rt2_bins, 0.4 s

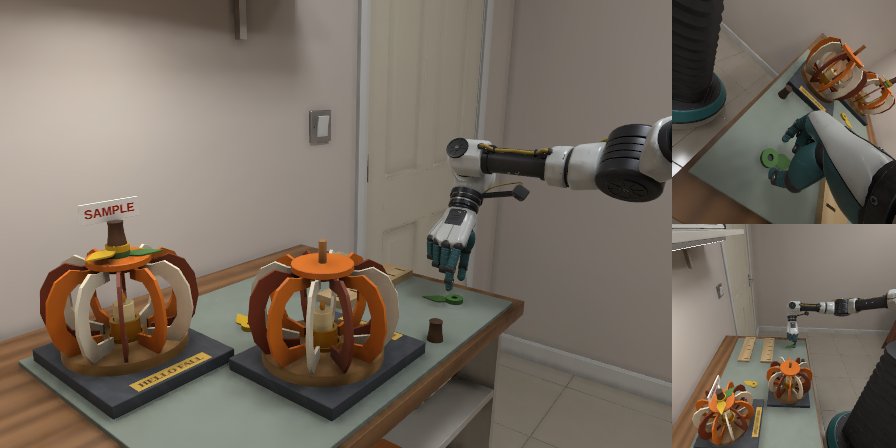R 355 -585 57, 0 0 -100, 40 92 0, 30, tips 15 16 124, 15 78 125, 6 44 74, -10 40 66, -22 39 59. Base. Camera 414 421 422, 17 -95 -25, -98 -18 1

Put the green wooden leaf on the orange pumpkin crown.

0 128 128 112 127 130 130 177 128 128 128 128 128 128 128 128 128 128 128 128 128 128 128 128 128 128
